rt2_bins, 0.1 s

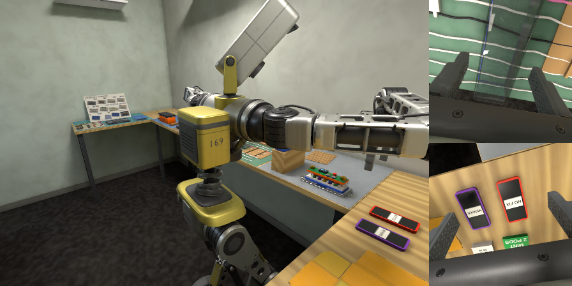R 409 -311 190, 0 0 -100, 100 7 0, 110. L 411 484 85, 0 0 -100, 9 -100 0, 74. Base. Camera -366 -588 498, 47 82 -33, 86 -51 -4

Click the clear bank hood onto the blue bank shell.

0 128 128 128 128 128 128 0 128 128 128 128 128 128 83 128 128 128
